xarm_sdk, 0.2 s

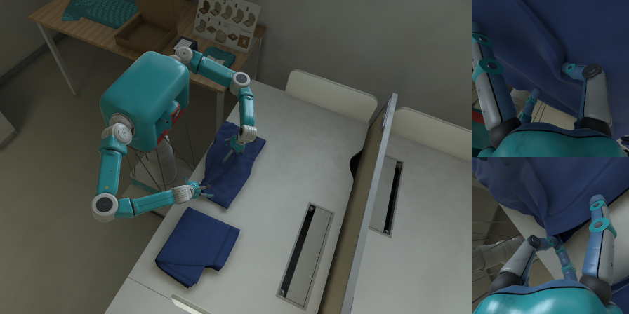R 406 -223 46, 6 64 -76, -14 -75 -64, 0, tips 0 5 118, 75 0 122, 0 11 125, -83 0 119. L 444 62 31, -36 3 -93, 93 -4 -37, 50, tips 0 32 123, 96 0 108, 0 -32 123, -93 0 111. Base. Camera 776 -820 1392, -18 52 -84, 91 42 7
right.set_servo_cartesian([406.2, -223.4, 46.3, -139.8, 2.6, -8.1])
right.set_gripper_position(0)
right.move_thumb(0.0, 5.4, 117.8)
right.move_index(75.4, 0.0, 122.2)
right.move_middle(0.0, 10.7, 124.7)
right.move_ring(-83.1, 0.0, 118.8)
left.set_servo_cartesian([443.8, 61.5, 30.5, -158.6, -0.7, 87.2])
left.set_gripper_position(335)
left.move_thumb(0.0, 31.5, 122.8)
left.move_index(96.4, 0.0, 108.4)
left.move_middle(0.0, -31.6, 123.2)
left.move_ring(-93.3, 0.0, 111.1)
base.move(0.0, 0.0, 0.0)

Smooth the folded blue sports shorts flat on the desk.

right.set_servo_cartesian([406.2, -223.5, 46.3, -139.8, 2.6, -8.1])
right.move_thumb(0.0, 26.2, 97.4)
right.move_index(75.0, 0.0, 121.4)
right.move_middle(0.0, -31.9, 79.4)
right.move_ring(-84.7, 0.0, 117.4)
left.set_servo_cartesian([442.0, 61.9, 28.7, -162.5, -0.8, 87.2])
left.set_gripper_position(332)
left.move_thumb(0.0, 31.4, 122.7)
left.move_index(95.7, 0.0, 109.0)
left.move_middle(0.0, -31.5, 123.2)
left.move_ring(-97.1, 0.0, 107.5)
